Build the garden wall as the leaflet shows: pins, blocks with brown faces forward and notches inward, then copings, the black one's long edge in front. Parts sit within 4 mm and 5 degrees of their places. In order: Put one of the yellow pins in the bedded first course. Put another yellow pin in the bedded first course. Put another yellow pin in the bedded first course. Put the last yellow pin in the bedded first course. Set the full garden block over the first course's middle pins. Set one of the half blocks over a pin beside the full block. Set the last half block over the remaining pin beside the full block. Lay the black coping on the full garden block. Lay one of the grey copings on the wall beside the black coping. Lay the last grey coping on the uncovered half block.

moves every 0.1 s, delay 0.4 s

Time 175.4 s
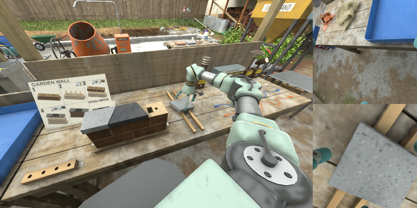C542 R556630400500600500405500469134t500440647i571541647m428541647e590563339 L332552224424557531554529579142t500582646i571459647m429459647e407509268 E467541

hold
hold
Rt500493500i496498500m504498500
Rt500501500i489494500m511494500
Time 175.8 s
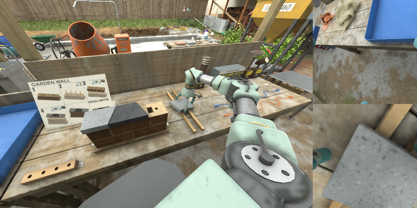C542 R556634400500600500405500469134t500440647i571541647m428541647e590565339 L332552224424557531554529579142t500582646i571459647m429459647e407509268 E467541

hold
Rt500504500i490495500m509495499
Ri501501500m497502500
Rt500501500
Rt500502500
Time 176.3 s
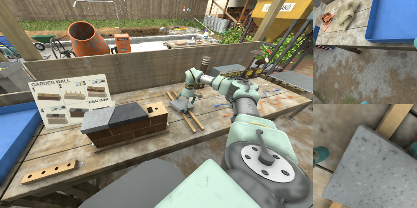C542 R556634400500600500405500469124t500438647i564537647m435537647e590565339 L332552224424557531554529579142t500582646i571459647m429459647e407509268 E467541

Rt500503500
Rt500503500
hold
hold
